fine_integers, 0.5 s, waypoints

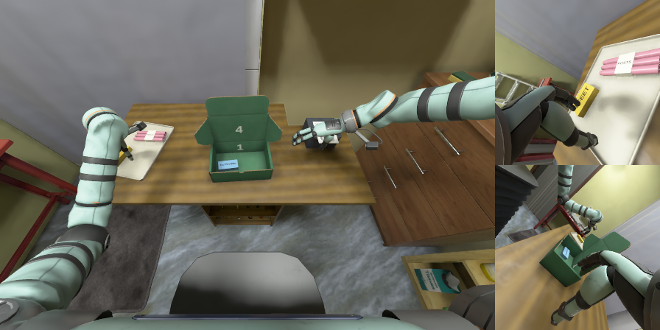R 501 -201 895, 9 26 -96, 2 97 26, 81, tips 13 -10 103, 18 89 104, 3 89 105. L 506 442 840, -10 5 -99, -50 -86 0, 57, tips 13 -4 104, 18 -74 105, 3 -74 105. Base. Head 0 48. Camera 156 0 1318, 53 0 -85, 0 -100 0
50104,-20093,89483,509,30272,3974,8060,1258,-1050,10320,1761,8871,10414,346,8934,10542,50641,44212,84039,-30047,8121,1641,5720,1286,-430,10448,1751,-7397,10528,330,-7421,10535,0,0,0,-12,8383

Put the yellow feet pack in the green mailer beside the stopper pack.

50118,-20057,89454,507,30276,3983,8060,1269,-1058,10355,1753,8947,10426,352,9008,10524,54872,51847,82516,-30768,5005,1698,5743,1219,-412,10440,1747,-7416,10527,333,-7440,10537,1,-8,-2,-7,8383
